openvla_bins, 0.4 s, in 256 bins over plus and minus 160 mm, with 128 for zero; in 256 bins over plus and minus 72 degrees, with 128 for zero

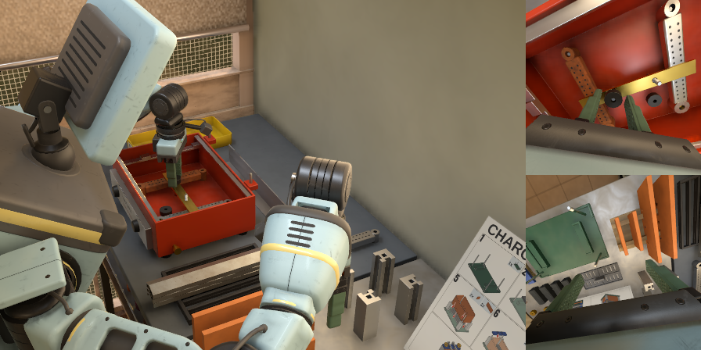R 85 188 1029, 0 85 53, -37 -49 79, 110. L -220 5 1634, 0 85 53, -13 52 -84, 41. Base. Camera 943, 0 -85 -53

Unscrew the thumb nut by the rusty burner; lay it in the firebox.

128 128 128 128 128 128 255 128 128 128 128 128 128 8 128 128 128
